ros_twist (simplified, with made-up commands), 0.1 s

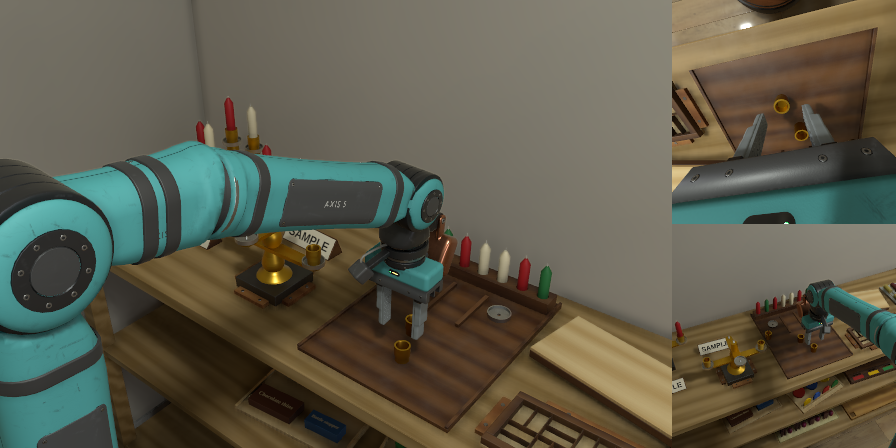R 602 28 82, 0 1 -100, -13 99 1, 50. Camera -80 -537 782, 60 62 -51, 71 -70 -2

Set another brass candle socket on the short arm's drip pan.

twist: {linear: {x: 0.008, y: 0.001, z: -0.002}, angular: {x: 0.00, y: 0.00, z: 0.00}}
gripper: {position: 0.050}
